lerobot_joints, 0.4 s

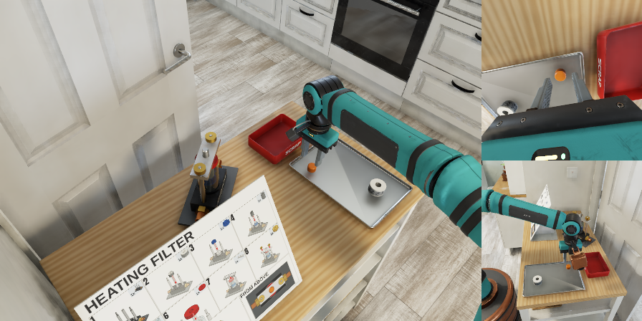R joints 1 7 95 0 77 72, 730 -9 60, 0 0 -100, 96 29 0, 40. Camera 154 507 893, 59 -30 -75, -45 -89 0
{"j1.pos": 0.7, "j2.pos": 7.4, "j3.pos": 95.3, "j4.pos": 0.0, "j5.pos": 77.1, "j6.pos": 72.2, "grip.pos": 36}

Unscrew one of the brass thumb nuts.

{"j1.pos": -4.8, "j2.pos": 9.3, "j3.pos": 84.2, "j4.pos": -0.1, "j5.pos": 86.3, "j6.pos": 87.1, "grip.pos": 39}
